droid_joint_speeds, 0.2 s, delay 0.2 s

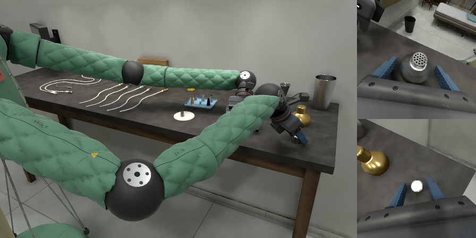R joints 63 35 -62 74 -136 63 -143, 1070 -291 821, 62 0 -79, 0 -100 0, 53. L joints 67 4 -62 45 110 -86 93, 930 -158 818, -41 -70 -58, -87 50 0, 98. Torso joints 608. Camera 500 -932 1302, 21 87 -45, 96 -27 -6

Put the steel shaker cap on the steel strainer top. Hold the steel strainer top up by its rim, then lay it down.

[0.00, 0.01, 0.00, 0.01, 0.00, 0.00, 0.01, 0.99, 0.00, 0.00, 0.00, 0.01, 0.00, 0.00, 0.01, 0.47, 0.000]
